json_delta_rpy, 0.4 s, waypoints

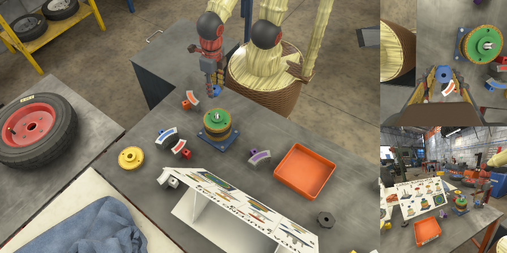R 390 -9 125, 1 0 -100, 99 13 1, 42. Camera 961 457 935, -38 -44 -81, -62 77 -12

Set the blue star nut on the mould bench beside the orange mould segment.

{"arm": {"position": {"x": -0.2, "y": 0.0, "z": -61.9}, "rotation": {"roll": 0.4, "pitch": -0.3, "yaw": -14.2}, "grip": 0.25}}
